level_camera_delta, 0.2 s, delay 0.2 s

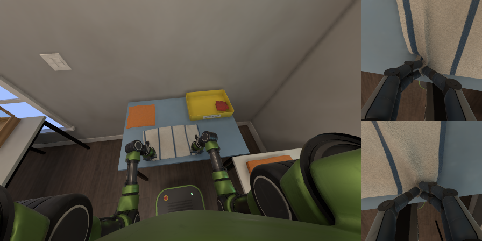R 126 888 311, 11 99 2, 98 -11 14, 0, tips 0 -13 144, 12 3 145, -12 2 146. L -224 889 264, -12 99 -1, 98 12 14, 0, tips 0 9 146, 12 -7 147, -12 -6 147. Base. Head -8 56. Camera 1698, 0 83 56, 100 0 0

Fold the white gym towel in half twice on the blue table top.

R492510498500500500500t500510496i500495498m500491496 L508510501500500500500t500486493i500510495m500511494 B500500500
